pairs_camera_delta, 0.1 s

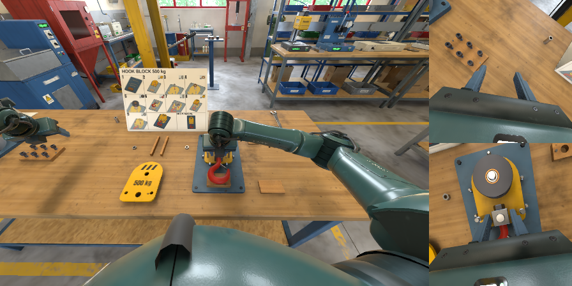R 16 39 568, 0 41 91, 100 -1 1, 41. L -613 -25 549, -32 18 93, 88 -31 36, 60. Base. Head -11 44. Camera 1337, 0 -72 -69

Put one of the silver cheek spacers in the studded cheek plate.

R: position x=+1 y=-28 z=-21 rotation rx=+0.2 ry=-0.9 rz=-0.9 | L: position x=+0 y=+0 z=+0 | base forward=+0 left=+0 turn_left=+0.0
